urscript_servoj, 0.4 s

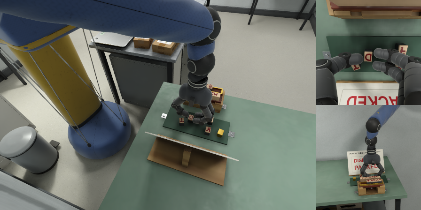R joints 96 11 -118 80 -65 10 149, 847 14 29, 0 -1 -100, 98 18 0, 20, tips 0 -22 159, 15 20 160, -15 20 160. Torso joints 757. Base. Camera 989 -376 589, -40 51 -76, 82 57 -5
servoj([1.6755, 0.1961, -2.0582, 1.3950, -1.1333, 0.1742, 2.6011])
rq_move(221)
set_thumb([0.000, -0.022, 0.159])
set_index([0.015, 0.020, 0.160])
set_middle([-0.015, 0.020, 0.160])
set_torso([0.757])
set_base([0.000, 0.000, 0.0000])

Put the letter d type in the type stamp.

servoj([1.6746, 0.1945, -2.0578, 1.3925, -1.1330, 0.1742, 2.6006])
rq_move(242)
set_thumb([0.000, -0.015, 0.159])
set_index([0.015, 0.013, 0.160])
set_middle([-0.015, 0.015, 0.160])
set_base([0.000, 0.000, 0.0001])
